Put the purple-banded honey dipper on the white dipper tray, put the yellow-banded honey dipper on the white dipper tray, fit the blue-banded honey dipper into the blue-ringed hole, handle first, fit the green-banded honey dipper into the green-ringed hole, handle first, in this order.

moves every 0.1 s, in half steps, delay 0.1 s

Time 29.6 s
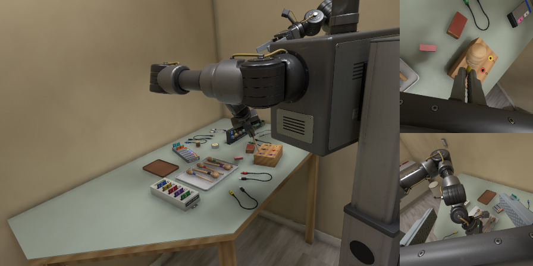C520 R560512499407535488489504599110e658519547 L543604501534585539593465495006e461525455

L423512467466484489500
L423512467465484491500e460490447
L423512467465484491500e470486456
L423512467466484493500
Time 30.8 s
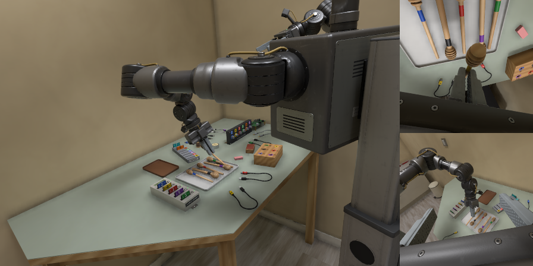C520 R560512499407535488489504599110e658519547 L498612482543590488579469553006e449523437

L440540473463486503500
L443548475463484503500
L445552475463486503500
L453548479468488503500
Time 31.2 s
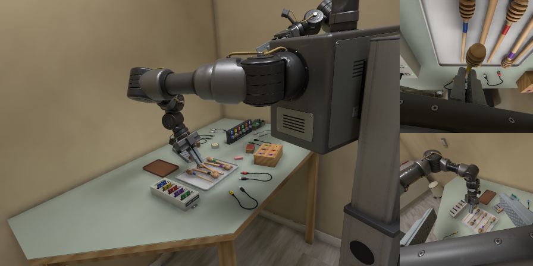C520 R560512499407535488489504599110e658519547 L484621476545584468572488569006e455530447

L465540484476492505500
L482524492487496505500
L494508495495498502500
L499500497
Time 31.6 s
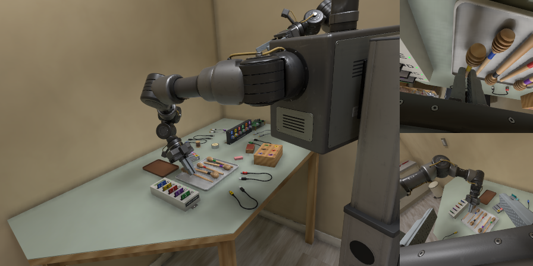C520 R559512499407535488489504599110e658519547 L478628473545579459568499573006e460534453

hold
hold
L501514498
L503528497
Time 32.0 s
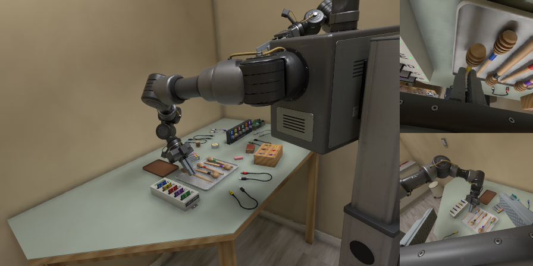C520 R560512499407535488489504599110e658519547 L478628473545579459568500574006e461535453

L503530497
L500522500
L500518500
L500516500
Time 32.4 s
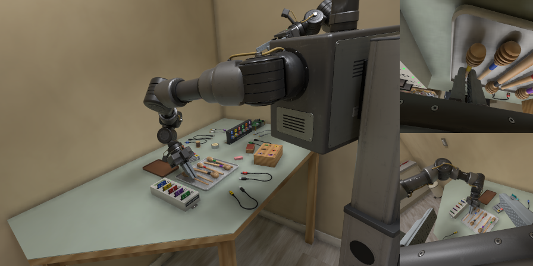C520 R560512499407535488489504599110e658519547 L478634473545579459568500574006e462539454

hold
L500504500
hold
hold
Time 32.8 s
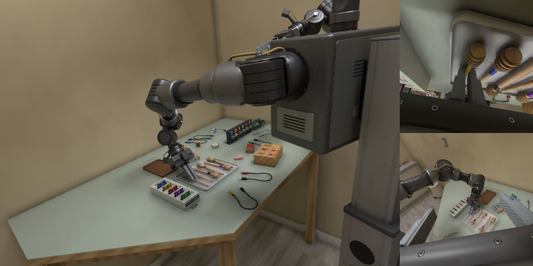C520 R560512499407535488489504599110e658519547 L478635473545579459568500574006e463540454

L500500500
hold
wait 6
L500500500500500500514
hold
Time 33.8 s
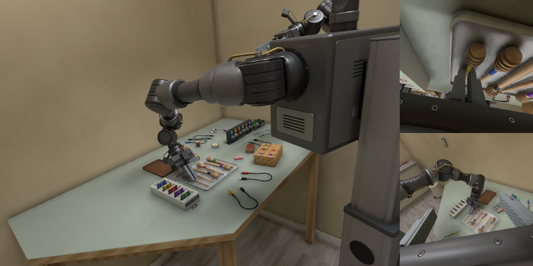C520 R560512499407535488489504599110e658519547 L478635473545579459568500574006e462539454

hold
hold
L500496500
L497478503
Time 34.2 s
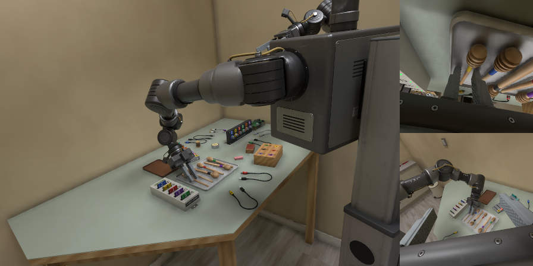C520 R560512499407535488489504599110e658519547 L478635473545579459568500574020e462539454

L493460506
L492452507
L493456506
L497472503
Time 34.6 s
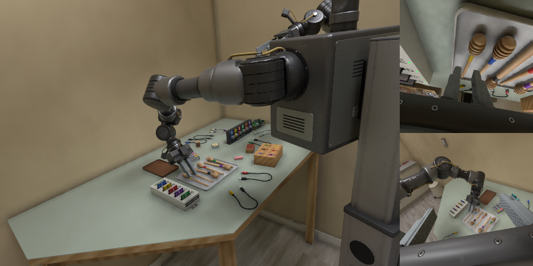C520 R560512499407535488489504599110e658519547 L477627474545579459568500574020e461533454

hold
L500500500
hold
L500500500500500500503
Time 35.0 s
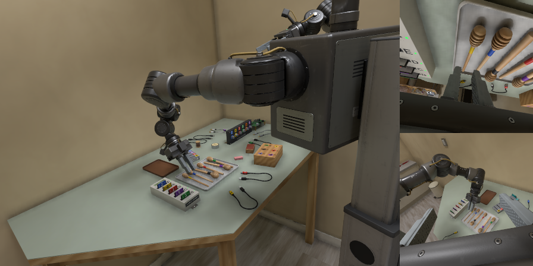C520 R560512499407535488489504599110e658519547 L476625474545579459568500574020e461532454

L505498504503500503500
L513496510508500510500
L519494517513500515500e479474473
L521494521516500518500e478476477
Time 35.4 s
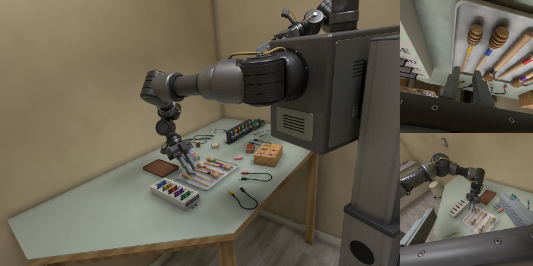C520 R560512499407535488489504599110e658519547 L478625475543581461568500574023e459531452

L522492523516498518500
L518494519513498515500
L511494514509500509503
hold
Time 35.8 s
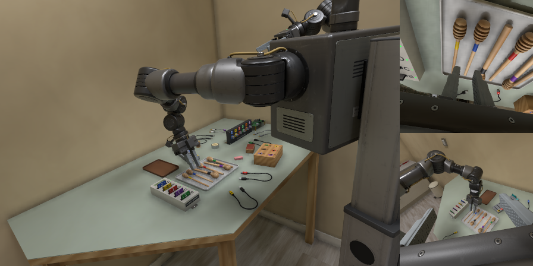C520 R560512499407535488489504599110e658519547 L482624479533589470567501574023e456527448

hold
hold
hold
hold
L501524498500498500500
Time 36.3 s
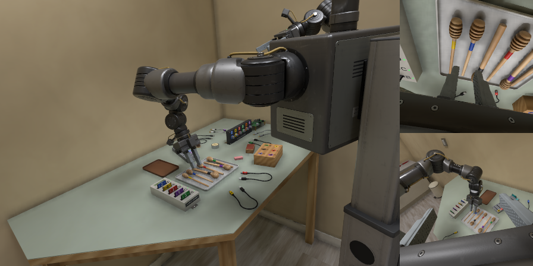C520 R560512499407535488489504599110e658519547 L482623480531591471568500574026e456527447

L503546499500498500497
L503548499
L501538503
L500532500502500501497
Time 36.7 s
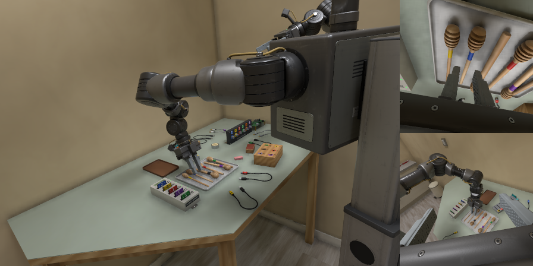C520 R559512499407535488489504599110e658519547 L483631480532590471567500574023e457532449

L501528498
L501518498
hold
hold
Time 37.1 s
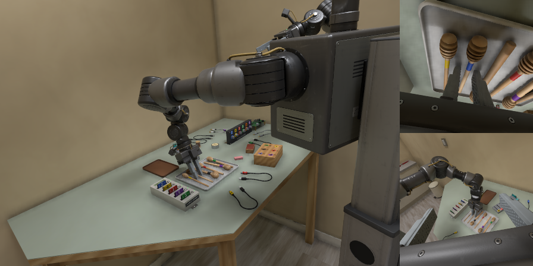C520 R560512499407535488489504599110e658519547 L483636480532591472567500574021e458536449

L500498500500500500480
hold
hold
hold
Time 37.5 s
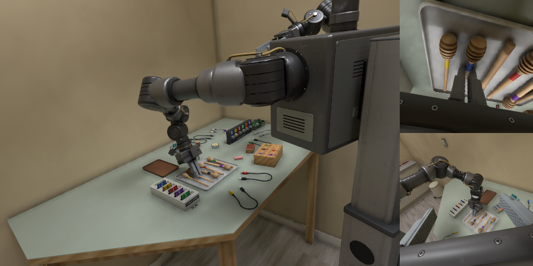C520 R560512499407535488489504599110e658519547 L483636480532591472567500574006e457535449

hold
L500500500
hold
hold
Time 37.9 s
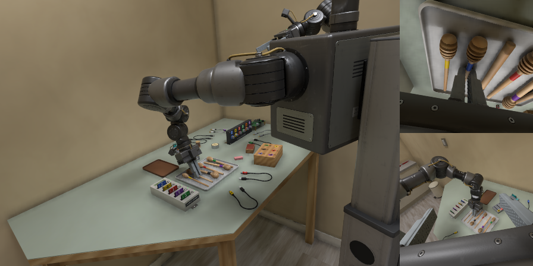C520 R560512499407535488489504599110e658519547 L483636480532591472567500574006e457535449

L500482500
L500464500
L500456500
L501462498
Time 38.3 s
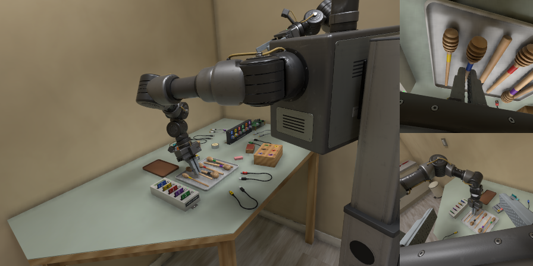C520 R560512499407535488489504599110e658519547 L483630480531591472567500574006e456532448

L500476500
L500490500
hold
hold
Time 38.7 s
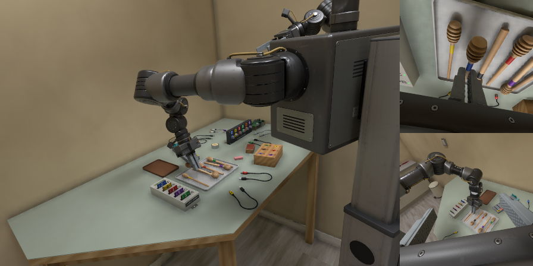C520 R560512499407535488489504599110e658519547 L483627480532591472567500574006e456530447

hold
L511482505511506500500
L523464508524512500500
L532450512534514498500
L536448512536516499500
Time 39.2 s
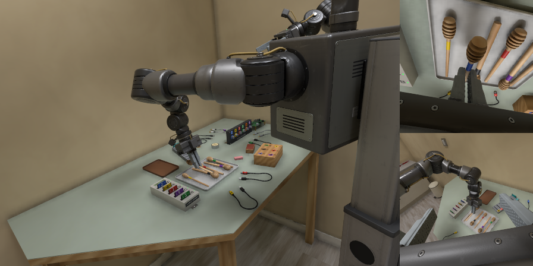C520 R560512499407535488489504599110e658519547 L485623481530593478570494571006e453527444

L540448514536518499500
L544452515535518500500e480472462
L545458516537518501500
L549462518537518501500
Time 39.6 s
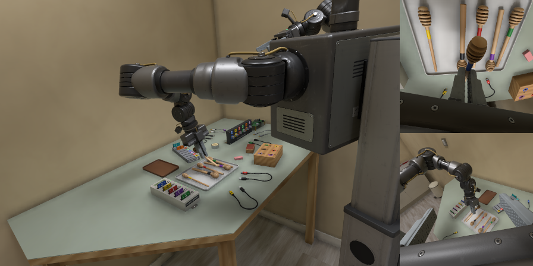C520 R560512499407535488489504599110e658519547 L494612484529596501579476556006e447520433

L552466517536516503500
L554470518537516506500
L556476517536518507500
L562480519536518507500
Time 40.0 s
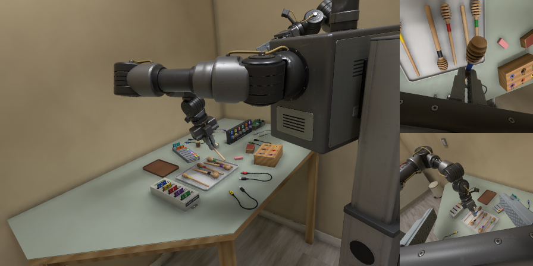C520 R560512499407535488489504599110e658519547 L505605488527594523586466538006e446520430

L563482520536516507500
L566484519535516509500e514508528
L566484519534516511500
L566484519536516512500
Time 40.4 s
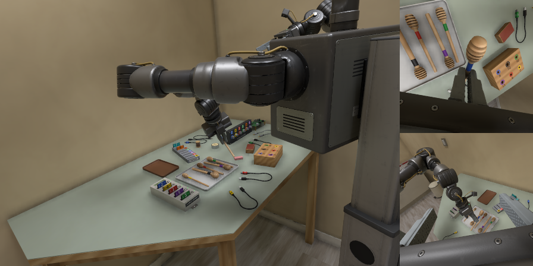C520 R560512499407535488489504599110e658519547 L516602491525588540591464521006e448522434

L565486516536514512500
L567484517535514514500
L567484517536514516500
L562486517535512516500e548526568
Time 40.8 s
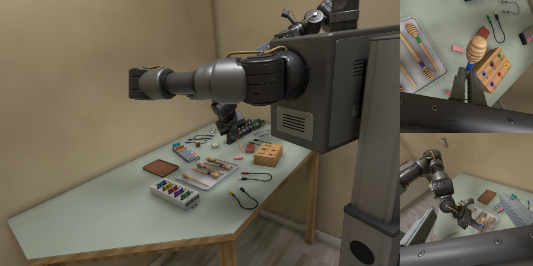C520 R560512499407535488489504599110e658519547 L530599495523578558595470503006e453526444

L539492511522508510500e532518541
L515498505e512508517
Le500504500
hold
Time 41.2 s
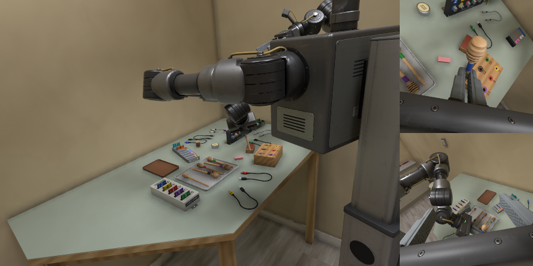C520 R560512499407535488489504599110e658519547 L538597497521569569597478492006e460530453

hold
L525498507515504507500
L552496512528508515500
L566500514534510517500e588524581
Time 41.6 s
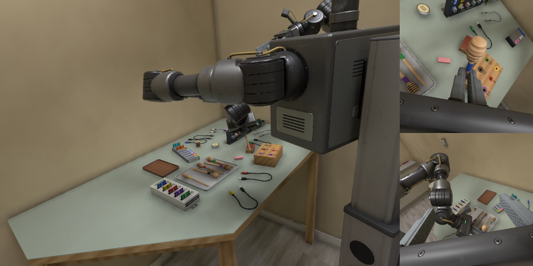C520 R559512499407535488489504599110e658519547 L541597498521565573598481489006e466533459

L563504515534510517500e592532574
L552514512529506518500e575550552
L540522509524504515500e567558537
L523530504514502508500e557546530
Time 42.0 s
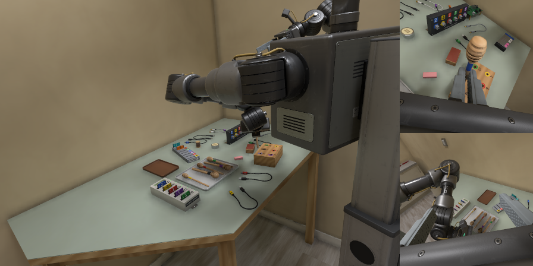C520 R560512499407534488489504599110e658519547 L553599501518551584598497481006e482542470

L513532501507502503500e550526525
L504522502e529512513
L499510502e509506504
hold
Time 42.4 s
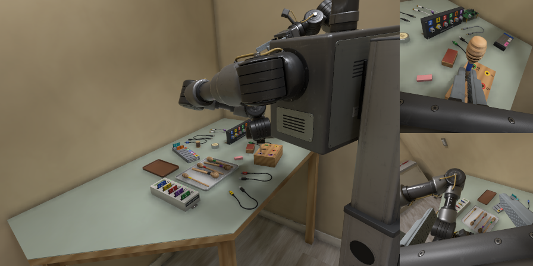C520 R560512499407535488489504599110e658519547 L556604501518547587598500480006e489545474

hold
hold
L500502500
L500506500
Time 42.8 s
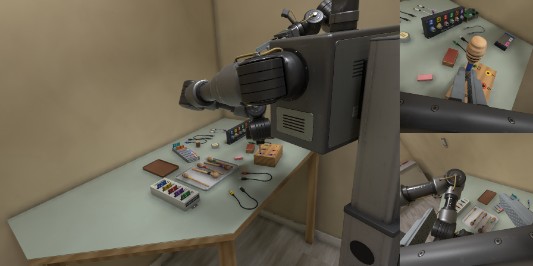C520 R559512499407535488489504599110e658519547 L555604501518547587598500480006e489545474

L500510500
L500512500
L500512500
L500512500
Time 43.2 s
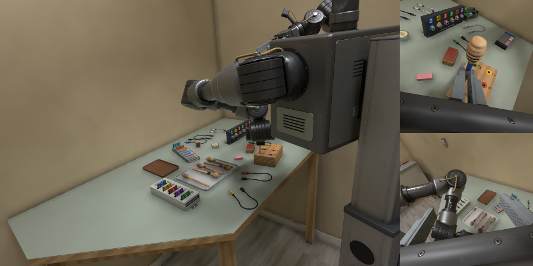C520 R560512499407535488489504599110e658519547 L555606501518546587598500480006e492545475

L501514498
L500512500
L500512500
L500510500e519490511
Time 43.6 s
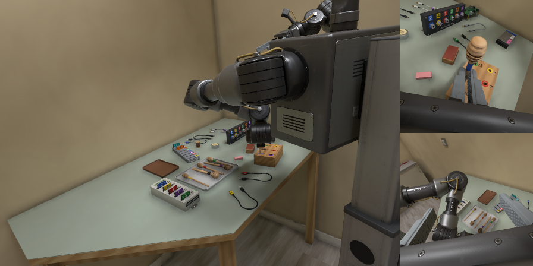C520 R560512499407535488489504599110e658519547 L555609501518547587598500480006e495546477

L501512498e521486512
L500512500e523486513
L500512500e521490512
L500510500e516496507
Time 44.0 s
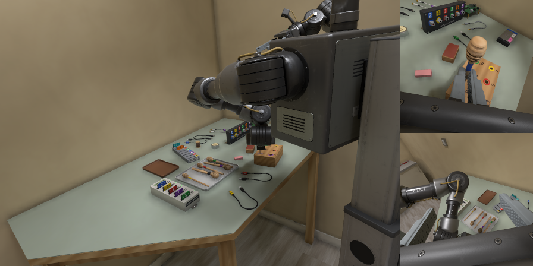C520 R560512499407535488489504599110e658519547 L555611501518547587598500480006e498544478

L498510499e513500506
L500510500e512504503
L500512500e512506503
L500512500e512506503
